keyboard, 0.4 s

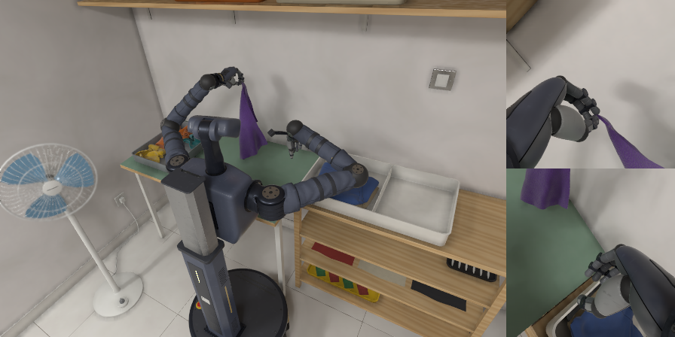R 103 877 1266, 0 100 0, 6 0 100, 32, tips 15 24 124, 21 70 125, 4 70 125, -12 71 121, -28 72 109. L -122 619 1558, 40 74 54, -44 67 -60, 0, tips 15 -42 122, 23 -56 125, 6 -50 123, -10 -43 56, -22 -42 51. Base. Camera 1880, -6 60 80, 100 9 0

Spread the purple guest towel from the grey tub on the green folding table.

-
